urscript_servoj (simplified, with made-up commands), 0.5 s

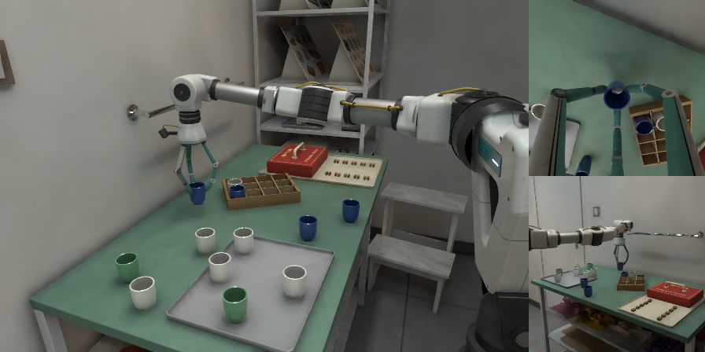R joints 93 32 -68 36 -109 99 -68, 753 -338 97, 0 0 -100, -34 -94 0, 41, tips 0 -27 198, 23 13 199, -23 15 199. Torso joints 267. Base. Camera 295 627 548, 23 -90 -37, -97 -24 -3
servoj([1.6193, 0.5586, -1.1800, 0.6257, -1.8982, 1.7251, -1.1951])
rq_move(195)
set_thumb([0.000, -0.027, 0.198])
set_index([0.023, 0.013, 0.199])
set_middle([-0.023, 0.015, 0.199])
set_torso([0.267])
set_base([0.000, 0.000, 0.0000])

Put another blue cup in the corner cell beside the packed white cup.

servoj([1.6762, 0.7405, -1.1836, 0.6364, -1.8888, 1.7866, -1.3646])
rq_move(217)
set_thumb([0.000, -0.005, 0.192])
set_index([-0.006, -0.003, 0.188])
set_middle([0.007, -0.005, 0.187])
set_base([0.000, 0.000, 0.0003])
